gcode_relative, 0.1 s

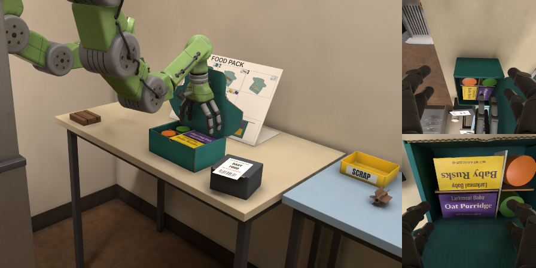R 564 -68 917, 11 0 -99, 1 100 0, 113, tips 18 -65 147, 18 64 147, -18 65 147, -18 -65 147. L 503 147 962, 0 -42 -91, 100 0 0, 115, tips 18 66 147, 18 -65 147, -18 -65 147, -18 65 147. Base. Camera -439 -983 1427, 69 62 -37, 69 -73 5

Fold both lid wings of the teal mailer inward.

T1 G91 G1 X-4.5 Y-2.5 Z3.5 A0.3 B0.2 C1.3 S97.7
T1 M100 (thumb) 0.0 4.8 0.0
T1 M100 (index) 0.0 -4.5 0.0
T1 M100 (middle) 0.0 -4.5 0.0
T1 M100 (ring) 0.0 4.3 0.0
T2 G91 G1 X-1.1 Y1.2 Z3.5 A0.0 B0.0 C0.0 S98.8
T2 M100 (thumb) 0.0 -4.4 0.0
T2 M100 (index) 0.0 5.0 0.0
T2 M100 (middle) 0.0 4.6 0.0
T2 M100 (ring) 0.0 -4.7 0.0
